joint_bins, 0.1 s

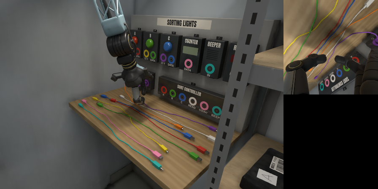R joints -19 55 -15 113 -29 -15 2, 751 71 90, 44 1 -90, 68 65 34, 22, tips 0 -24 158, 30 122 159, 0 21 160, -30 124 157. Torso joints 741. Camera 255 -535 447, 57 71 -40, 79 -62 3

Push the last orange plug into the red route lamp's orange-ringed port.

131 130 127 125 132 136 132 37 128 128 128 128 128 128 128 128 128 128 128 128 128
